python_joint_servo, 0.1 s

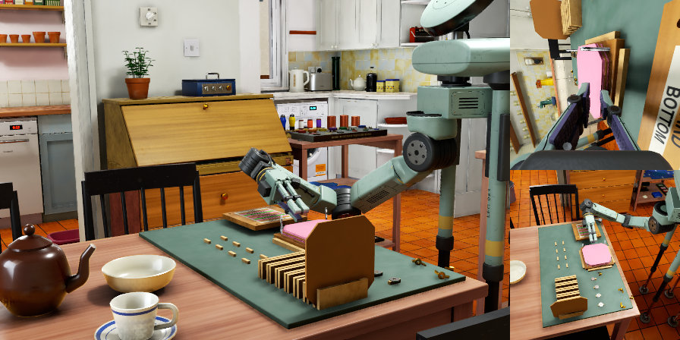R joints 63 53 -62 105 -57 102 -152, 611 54 820, -34 84 -42, 17 -39 -91, 16. Torso joints 544. Base. Camera 946 1600 1199, -14 -98 -16, -99 15 -2
arm.servo_j([1.098, 0.920, -1.090, 1.832, -0.993, 1.778, -2.651])
arm.gripper.move(0.016)
torso.move(0.544)
base.move(0.000, 0.000, 0.000)

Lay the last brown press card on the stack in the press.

arm.servo_j([1.081, 0.943, -1.070, 1.841, -0.972, 1.765, -2.621])
